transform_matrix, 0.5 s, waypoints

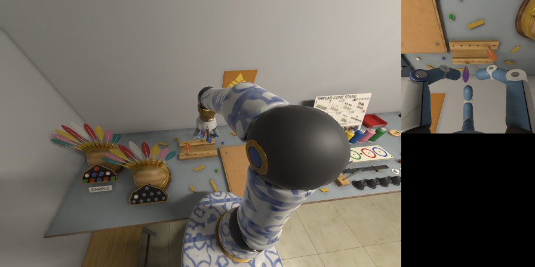R 457 73 1113, 23 0 -97, 49 86 12, 31, tips 0 -24 132, 21 12 133, -20 12 132. Base. Camera 18 142 1609, 67 -7 -74, -11 -99 0
matrix: -0.840 0.490 0.233 0.457 0.505 0.863 0.001 0.073 -0.201 0.119 -0.972 1.113; gripper: 0.031; thumb: 0.000 -0.024 0.132; index: 0.021 0.012 0.133; middle: -0.020 0.012 0.132
base: 0.000 0.000 0.000

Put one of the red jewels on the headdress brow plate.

matrix: -0.867 0.497 0.036 0.568 0.497 0.867 -0.001 -0.036 -0.032 0.017 -0.999 1.085; gripper: 0.032; thumb: 0.000 -0.023 0.132; middle: -0.021 0.012 0.132
